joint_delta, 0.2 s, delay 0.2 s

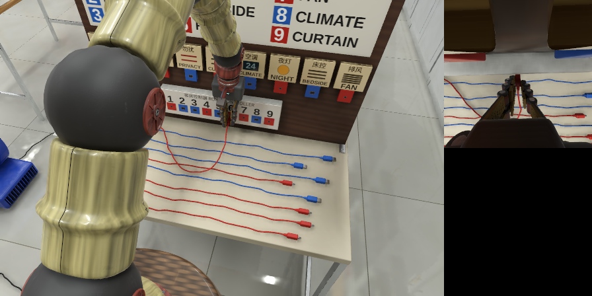R joints 5 41 22 78 2 31 -4, 723 -61 100, 13 0 -99, -6 -100 -1, 12. Torso joints 313. Camera -42 -175 820, 66 12 -74, 17 -99 -1

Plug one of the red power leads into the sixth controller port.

R500506496489497499503488
